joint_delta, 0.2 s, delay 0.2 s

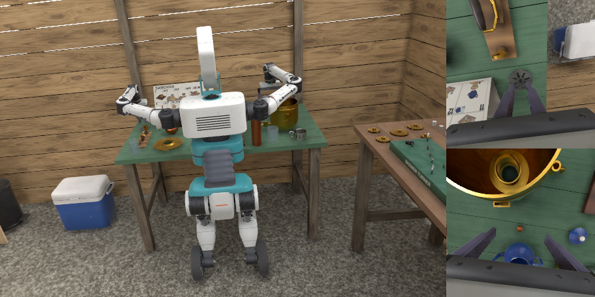R joints 103 49 -93 73 -84 99 -156, 540 -360 836, 0 0 -100, 0 100 0, 128. L joints 105 62 -104 63 97 -77 0, 575 523 804, 26 0 -97, 1 100 0, 29. Torso joints 175. Base. Camera -1606 -91 1619, 89 3 -45, -1 -100 -10

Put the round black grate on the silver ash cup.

R500500500500500500500500 L448485504476504547491500 B500500500
